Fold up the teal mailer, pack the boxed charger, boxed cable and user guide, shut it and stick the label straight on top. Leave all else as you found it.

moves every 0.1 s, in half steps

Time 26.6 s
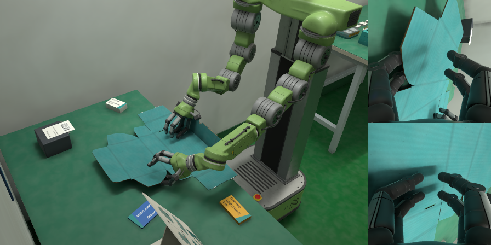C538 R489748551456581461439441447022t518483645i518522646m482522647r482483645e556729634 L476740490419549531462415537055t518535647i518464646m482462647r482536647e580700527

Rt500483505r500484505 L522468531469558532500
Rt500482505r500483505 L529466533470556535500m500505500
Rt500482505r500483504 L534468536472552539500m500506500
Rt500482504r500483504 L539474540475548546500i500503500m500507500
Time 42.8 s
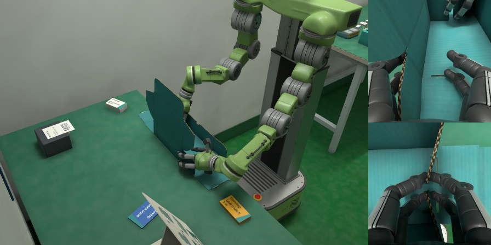C538 R487747565460588474445500584000t519493646i518507647m482506646r482493646e556717638 L504745513436539566577524559054t518535647i518465646m482464647r482534646e591717531

R500544493498498503500m500479490
R500546493 Lm500501499
R499546494 Lr500512503
hold
R499546494
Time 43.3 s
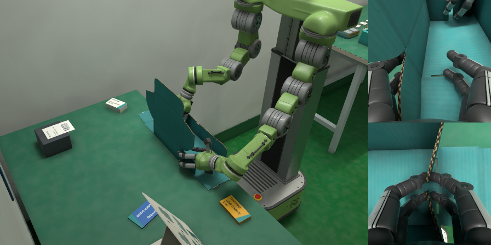C538 R487747565458586472445500583000t519493646i518507647m482507645r482493645e557718639 L505745513436540566577525559055t518535647i518464647m482465646r482533647e591717531

R499546494500500500500 L497534498497500498500t500497500i500501500m500502501r500502502
L497514491491498496500t500491500m500508501r500493501
L498494477483496494500t500488500i500501500m500512501r500489500
L505486460468488491500t500494500i500501500m500499500r500493499
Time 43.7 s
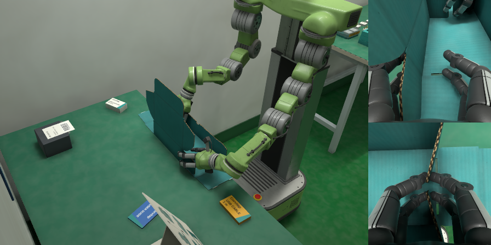C538 R487748565458586472445500583000t519493646i518507647m482507645r482493645e557718639 L505744512437545564577526558047t518527647i518464647m482472647r482529648e592717531

L510486452457480486500t500495500r500493499
L517496452449474479500t500493498i500512498m500512497r500488497
L519504453445472474500t500497500i500502500m500504500r500497500
L521506464444474461500i500506500m500505500
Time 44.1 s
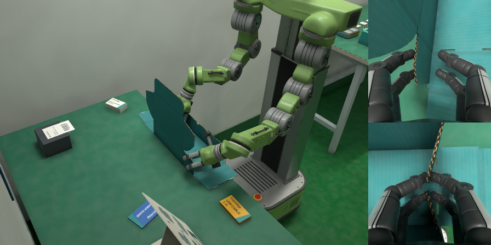C538 R487748565458586473445499583000t519493646i518507647m482507645r482493645e557718639 L509743501438572531572537559033t518520646i518471646m482477646r482518646e595720538

L523504476449476454500i500504501m500501501
L530502498469484468500t500501500r500502500
L536504521490492486500i500505500
L534506539501494498500i500506500
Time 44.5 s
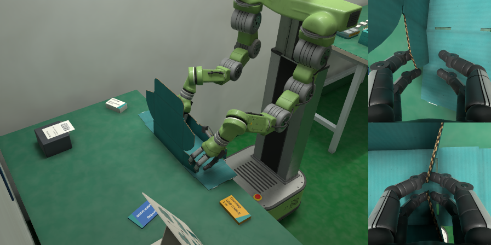C538 R487748565458586472445500583000t519493646i518507647m482507645r482493645e557718639 L517743500453588505572535559034t518522647i518472647m482478647r482522647e596721545

L524508551504492501500i500507499
L508508560511486505500i500508499
L493508562516480508500i500507499
L479508558521474511500i500507499
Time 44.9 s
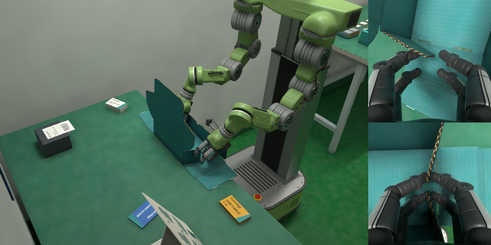C538 R487748565458586473445499583000t519493646i518507647m482507645r482493645e557718639 L520744512448586505564534569030t518522647i518476647m482478647r482522647e602726554

L467508555523470513500
L455508547525470514500i500506498
L447506537525470514500
L440506526527470513500
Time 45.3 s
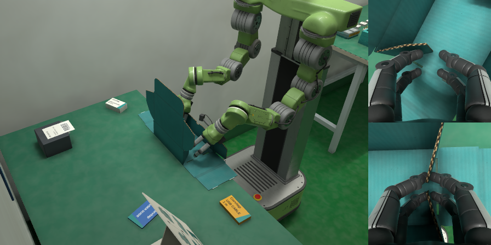C538 R487748565458586472445499583000t519493646i518507647m482507645r482493645e557718639 L512744523439579506543526587024t518522647i518482646m482478647r482522647e605729560

L440506516526474512500i500499500
L461506505514484507500
L488498500502496501500i500497501
L518468495484516492500i500497501
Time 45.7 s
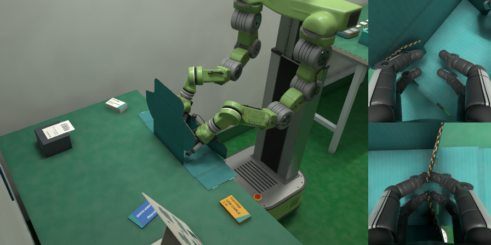C538 R487748565458586473445500583000t519493646i518507647m482507645r482493645e557718639 L504744526434575507530517594024t518522647i518482645m482478647r482522647e603729560

L542434491468530484500i500496501e485474490
Re504520505 L561428487459534483500i500496501e496476495
L575438484454532487500e514486504
L585454484454528489500i500499500e532502516
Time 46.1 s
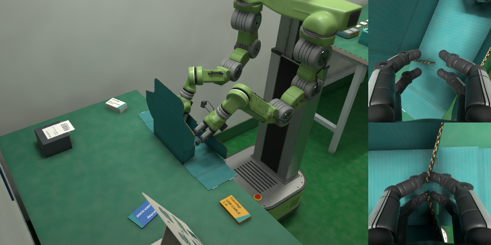C538 R487748565458586472445500583000t519493646i518507647m482507645r482493645e557718639 L517730524442582498552539576028t518522647i518478647m482478647r482522647e603725560

Re507514507 L593468486455522492500e546516525
L596486491457512496500
L601498495458502499500
L602504497458500499500
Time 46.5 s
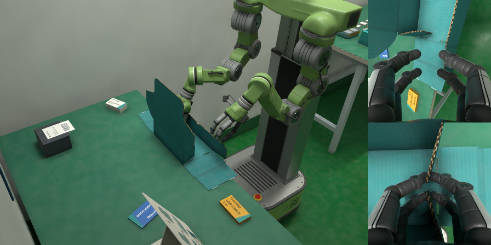C538 R487748565458586472445500583000t519493646i518507647m482507645r482493645e557718639 L538725522443578477559559555028t518522647i518478646m482478647r482522647e616731569

L597506499461500498500
L559506498475498498500
L519506496
hold
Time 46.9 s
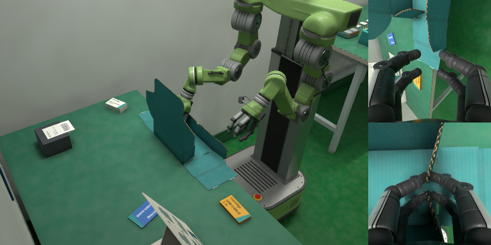C538 R487748565458586472445500583000t519493646i518507647m482507645r482493645e557718639 L552725522443572462558569543028t518522647i518478646m482478647r482522647e628736577

hold
hold
hold
L494504494
L493506493
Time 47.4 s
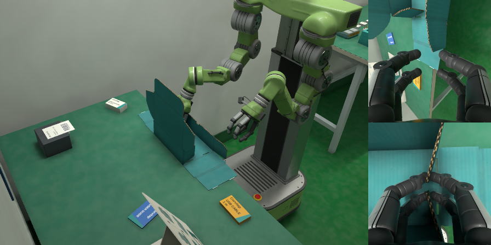C538 R487748565458586472445500583000t519493646i518507647m482507645r482493645e557718639 L552725522443573462559569543028t518522647i518478646m482478647r482522647e628736577

L491508492
hold
hold
hold
L507548497
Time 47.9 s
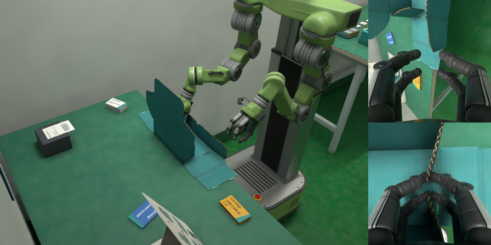C538 R487748565458586472445500583000t519493646i518507647m482507645r482493645e557718639 L552725522443573462559568543028t518522647i518478646m482478647r482522647e628736577

L515588495
L507594490
L487578484
L461552475502502497500
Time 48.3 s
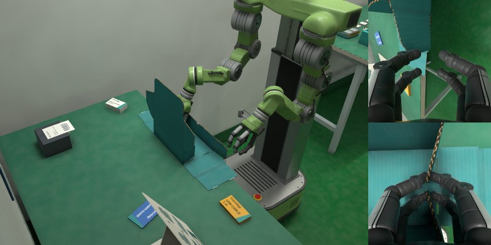C538 R487748565458586472445500583000t519493646i518507647m482507645r482493645e557718639 L553743520443573462559568543028t518522647i518478646m482478647r482522647e636741584

L445526471506506494500
L436508477514510490500
L436502492521512483500
L441496514529508471500
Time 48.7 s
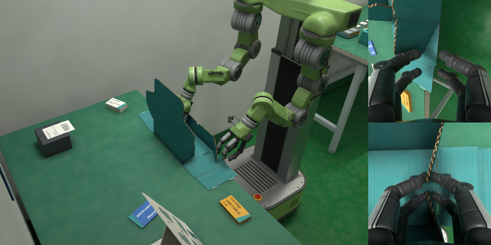C538 R487748565458586472445499583000t519493646i518507647m482507645r482493645e557718639 L541746517447580472566560545028t518522647i518478646m482478647r482522646e623739573

L448490533530504462500e402454441
L453484543520506465500
L457484548509514472500
L463486553497530483500i500499501
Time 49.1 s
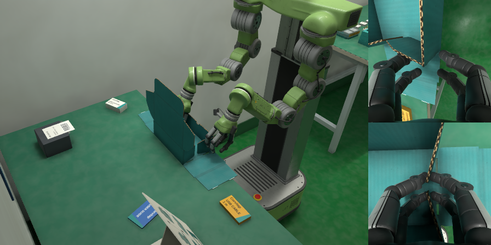C538 R487748565458586473445499583000t519493646i518507647m482507645r482493645e557718639 L532743526467594487580535548028t518522647i518478646m482478647r482522646e606730565

L469486551488540492500
L479494532492530497500
L492502505498508499500
L512512470509476501500i500502499
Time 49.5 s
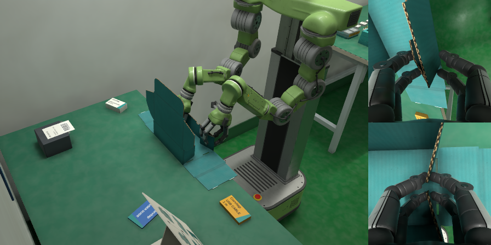C538 R487748565458586472445500583000t519493646i518507647m482507645r482493645e557718639 L528741534468594488589534530030t518522647i518476647m482478647r482522646e604728566

L529518445517454504500
L542516436514456512500i500503499
L550512437504464519500
L557504439496460524500i500501500
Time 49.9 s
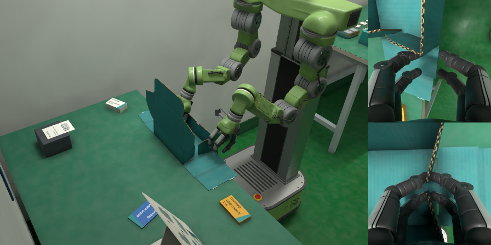C538 R487748565458586472445500583000t519493646i518507647m482507645r482493645e557718639 L537743522464592486572538558027t518522647i518479647m482478647r482522646e611731566

L556496443495456526500
L534496463496472517500i500499500
L510502485498490506500
hold
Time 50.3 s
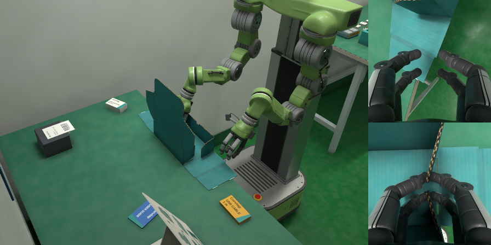C538 R487748565458586472445500583000t519493646i518507647m482507645r482493645e557718639 L545742514456586475553548570028t518522647i518478647m482478647r482522646e619735569

hold
hold
hold
R501546496497500501500 L517514473502476501500
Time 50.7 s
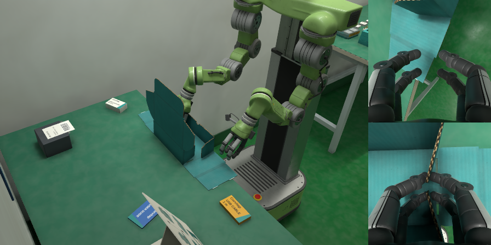C538 R487748565458586472445500583000t519493646i518507647m482507645r482493645e557718639 L546742513456586474552548571028t518522647i518478647m482478647r482522646e619735569

R501548496496500502500 L538524449504450505500
R501548496498500503500 L545528441505440508500
R501550496498500503500 L544530443503440509500
R501550496497500505500 L537536450502446511500
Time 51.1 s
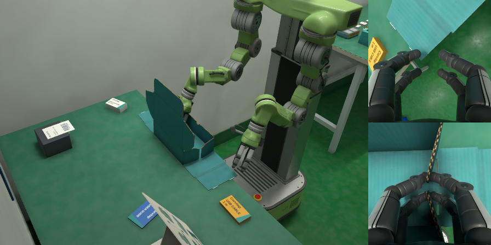C538 R487748565455584470445500584000t519493646i518507647m482507644r482493644e558719640 L556748502465585460514547587028t518522647i518478647m482478647r482522646e623736572

R501552496497500505500 L526542460503452514500
R501552496497498505500 L506544468501460517500
R502554497497498505500 L490540472497468519500
R501554496497500505500 L473526473490478522500
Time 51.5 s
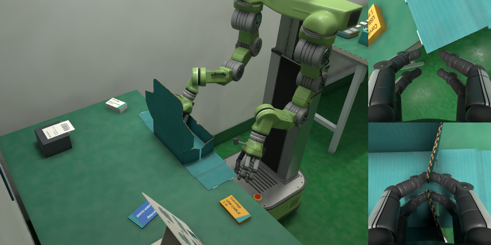C538 R487747565452582468445500583000t519493646i518507647m482507644r482494644e560720642 L558756495466580450484547587028t518522647i518478647m482478647r482522646e626739575

R501556496497500505500 L463512473485486523500
L472504481487492516500
hold
hold
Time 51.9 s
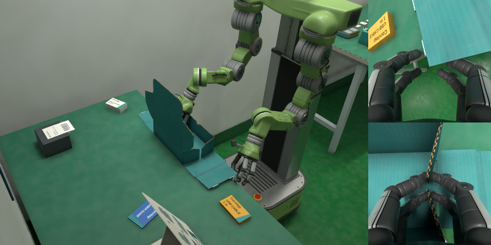C538 R487747565451581468445500583000t519493646i518507647m482507644r482494644e561721643 L554755492462573443475551582028t518522647i518478646m482478647r482522646e628740577

hold
L484468492512506508500
L474432488521512516500
L464420489523516520500t500499500
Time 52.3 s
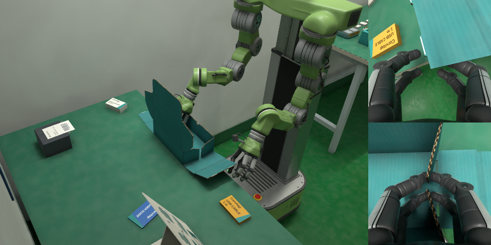C538 R487747565451581467445500583000t519493646i518507647m482507644r482494644e561721643 L551746492453574452476542588030t518524647i518478647m482478647r482522646e624739573

L452424493525516521500
L440432497522520524500
L432440498519522529500
L426450504519522529500t500499500
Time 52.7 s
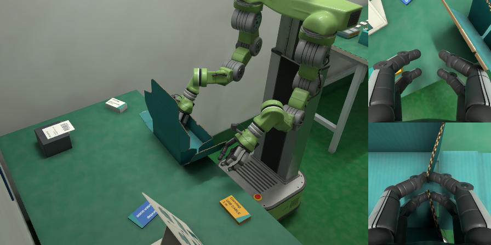C538 R487747565450580467445500584000t519493646i518507647m482507644r482494644e561721643 L538732493433569472484524596028t518522647i518478647m482478647r482522646e617734562

L423456512521520526500
L424464522522512521500e474488471
L423472533520506518500e475494484
L425480542519502515500e479496496
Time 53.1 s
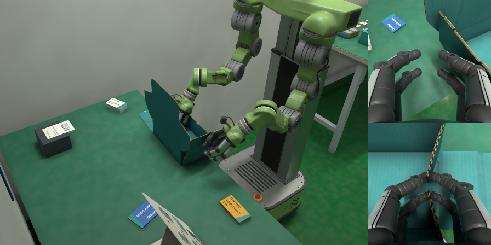C538 R487747565450580468445500584000t519493646i518507647m482507644r482494644e561721643 L524724498423562486490510599027t518521647i518478647m482478647r482522646e611731555

L430486545519500515500e482498505
Re510516511 L438494548512488510500e487506520
L446500550505476503500t500501500
L453504550500468500500
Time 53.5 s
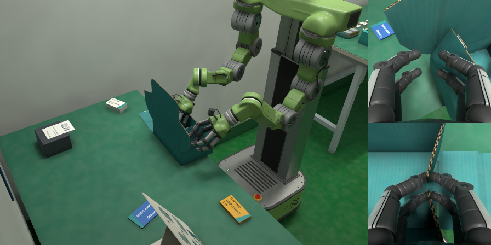C538 R487747565450580468445500584000t519493646i518507647m482507644r482494644e561721643 L510722510420558482478500598028t518522647i518478647m482478647r482519646e608731559

L461510546500464500500
L473524530500454500500r500505501
L488538514500448500500
L498548499502462497500r500506502
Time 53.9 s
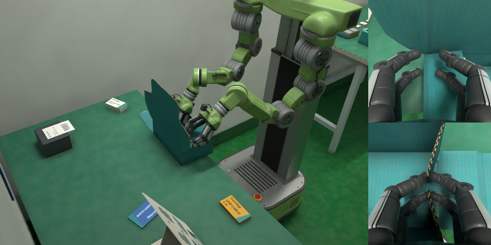C538 R487747565450580467445500584000t519493646i518507647m482507644r482494644e561721643 L507725516430557458448499585028t518522647i518478647m482478647r482519645e607733568

L503556488503482492500r500507502
L503560485504494491500
L498562484505500489500
L495564485505500489500
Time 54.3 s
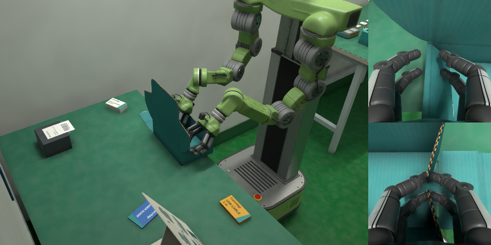C538 R487747565450580467445500584000t519493646i518507647m482507644r482494644e561721643 L507736514435563457445499583028t518522647i518478647m482478647r482528648e608734569

L495560485503500492500r500498500
L496558488502500494500r500495500
L498558489r500494500
L497558491r500492499
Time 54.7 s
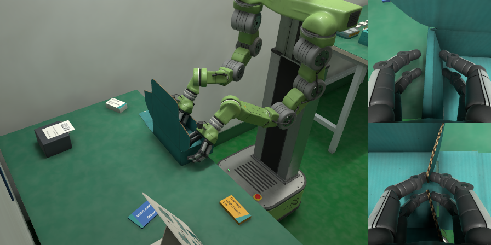C538 R487747565450580467445500584000t519493646i518507647m482507644r482494644e561721643 L506744514436564458445500583028t518522647i518478647m482478647r482530648e609736569

L500568493r500490498
L499570490r500489498
R502556497 L500568488498498499500r500487497
L499566487495498504500r500486497
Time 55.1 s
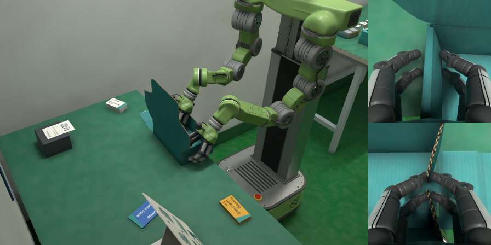C538 R487747565450580467445500584000t519493646i518507647m482507644r482494644e560721643 L506746514438568461445498583028t518522647i518478647m482478647r482528648e607735568

Lr500485497
Lr500485497
L505564484t500497500i500503500m500503500r500493498
Lt500495500i500505500m500506500r500497499
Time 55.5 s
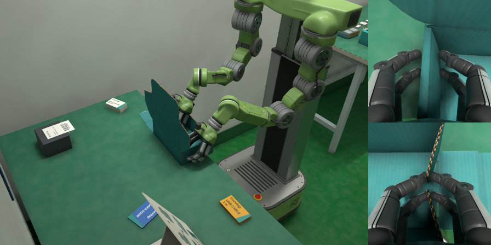C538 R487747565450580467445500584000t519493646i518507647m482507644r482494644e560721642 L506746515438568461445497583025t518521647i518479647m482480647r482525647e607735568

Lt500495500r500499499
Lt500495500i500505500m500506500
Lt500500499i500505500m500501500r500499500
Lt500500499i500505500m500500499r500499500
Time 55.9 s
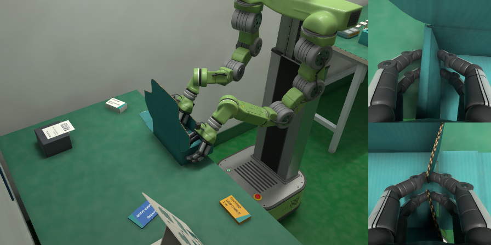C538 R487747565450580467445500584000t519493646i518507647m482507644r482494644e560721643 L506746514438568460444498583019t518519647i518483647m482482648r482526647e607735568

Lt500492497i500508497m500511496r500491498
Lt500480493i500523489m500526488r500475491
Lt500471486i500535478m500539478r500461481
Lt500470484i500538476m500541475r500459479
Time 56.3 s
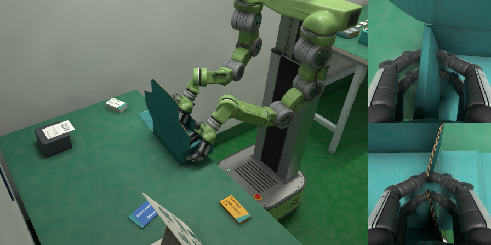C538 R487747565450580467445501584000t519493646i518507647m482507644r482494644e561721643 L505746514439568458443500582015t519517646i518485646m482484646r482524646e607735568

hold
Lr500462481
L507558486
L506550487492506502500
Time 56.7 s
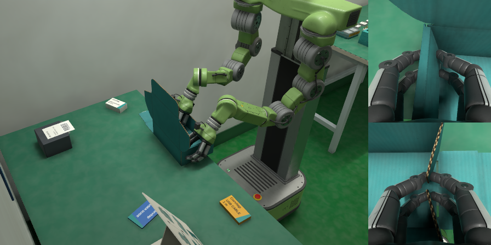C538 R487747565450580467445501584000t519493646i518507647m482506644r482493644e561721643 L505746514440567457443501582014t519516645i518485646m482485646r482523645e607735568

L506540487486506496500
L506532487483506494500
L506524487483504494500
L507522490488504497500
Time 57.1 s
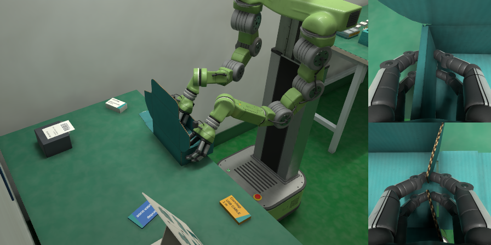C538 R487747565450580467445500584000t519493646i518507647m482507644r482494644e561721643 L506746513444567451443513581005t519509643i518488645m482491645r482514643e606735569

L505524492t499477488m500534477r500468483
L504536493i500533478r500477488
L504552493
L504554493
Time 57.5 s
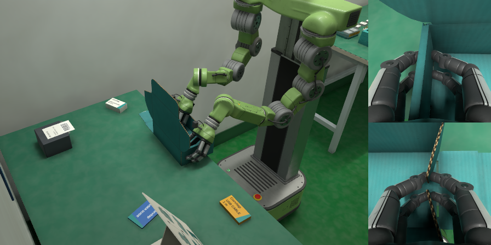C538 R487747565450580467445500584000t519493646i518507647m482507644r482494644e561721643 L506747513445565448442515580003t519508643i518489645m482491645r482510641e607735570

hold
hold
R499550497502498497500t500506497i500489495m500489497r500509497 L504554493498508499500
R498544499504500493500t500499500i500499500m500499500r500501500 L504554493495508497500
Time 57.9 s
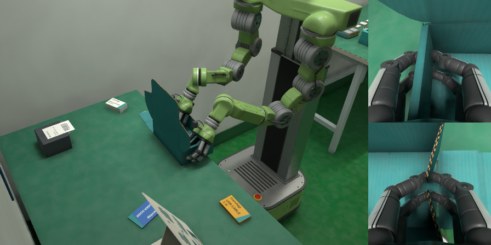C538 R487747565452581467445501584000t519492646i518507647m482506644r482493644e560721642 L506747513445565447443517580003t519507642i518488645m482492644r482510641e606735570

R498538499506500494500i500501500m500501500r500499500 L504552493493508496500
R496532499507500493500t500499500i500502500m500502500r500499500 L505552492493506496500
R494526501507502493500t500499500i500503500m500502501r500498501 L505552492493504496500
R494518501507502493500t500498500i500503500m500503502r500497502 L505552492493504493500
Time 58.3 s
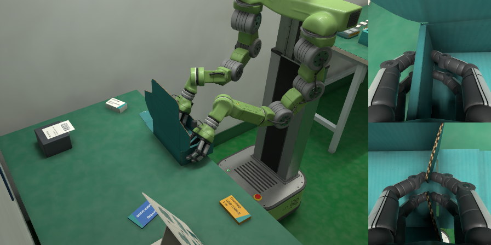C538 R486748565455584470446501584004t519490647i518510647m482507643r482492643e559719641 L506747513446564445444521580003t519507642i518488645m482492644r482511641e607736570

R493512503507502493500t499491500i500511500m500512503r500489503
R493506503505502492500t499489500i500512500m500519503r500482503
R492494502505502492500m500521503r500480503
R490480501507502493500m500519503r500482503
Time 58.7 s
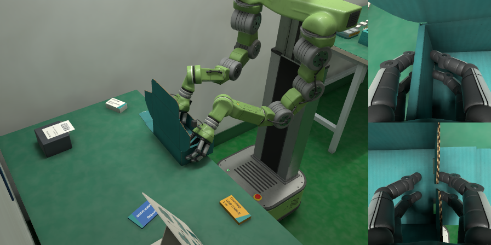C538 R485746566460588474447500585026t518479647i518521647m482525646r482474646e556717638 L506747513446564445445522581003t519506642i518488645m482492644r482512641e607736570

R489454502507500493500t500498500m500506501r500495501e480472480
R490434505507500490500t500499500m500495500r500505500e472466477
R492422509e478458483 Le517514506
R495424516504496498500m500494500r500506500e487464494
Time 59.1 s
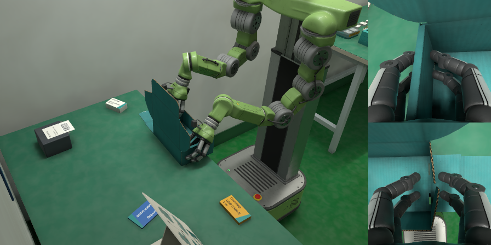C538 R484731569464590477447500585028t518478647i518522647m482524647r482476647e552710635 L506747513445564445445522581003t519506642i518488645m482492644r482512641e607736570

R494442534512478508500e496488509
R492464557520460518500m500498500r500502500e505514522 Le514512504
R492494574525452521500
R494516587529452521500
